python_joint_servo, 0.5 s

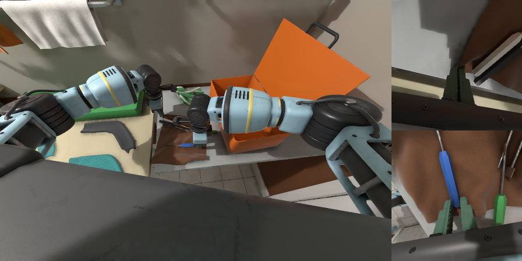R joints 105 5 -101 88 82 -79 -16, 436 38 802, -5 -2 -100, 98 18 -5, 14. L joints 94 38 -79 80 73 -84 -30, 572 251 800, 1 0 -100, -95 -31 -1, 2. Torso joints 414. Base. Head 9 57. Camera 178 11 1307, 53 9 -84, 16 -99 0
right.servo_j([1.837, 0.095, -1.761, 1.537, 1.435, -1.380, -0.278])
right.gripper.move(0.014)
left.servo_j([1.634, 0.658, -1.374, 1.401, 1.273, -1.472, -0.527])
left.gripper.move(0.002)
torso.move(0.414)
base.move(0.000, 0.000, 0.000)
head.move(0.162, 0.999)

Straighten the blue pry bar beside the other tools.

right.servo_j([1.835, 0.097, -1.762, 1.533, 1.434, -1.380, -0.289])
right.gripper.move(0.000)
left.servo_j([1.634, 0.659, -1.374, 1.404, 1.273, -1.472, -0.527])
left.gripper.move(0.000)
head.move(0.161, 0.999)
